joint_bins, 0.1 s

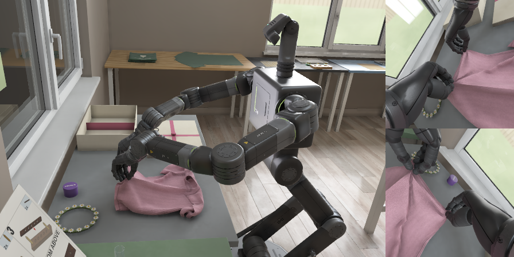R joints 67 23 -75 79 40 -60 45, 607 -63 88, 3 1 -100, 96 26 4, 0, tips 17 48 121, 21 60 126, 4 55 124, -12 52 122, -27 54 109. L joints 76 30 -82 73 84 -47 -11, 601 89 119, 2 -3 -100, -64 77 -4, 0, tips 16 -46 121, 20 -60 125, 4 -59 125, -12 -54 122, -28 -57 110. Torso joints 295. Base. Camera 555 1173 812, -16 -90 -41, -99 15 5

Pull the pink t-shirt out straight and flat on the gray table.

129 128 129 130 128 125 129 1 128 128 128 128 128 128 128 128 128 128 128 128 128 128 128 130 130 129 131 128 125 130 0 128 128 128 128 128 128 128 128 128 128 128 128 128 128 128 128 128 128 128
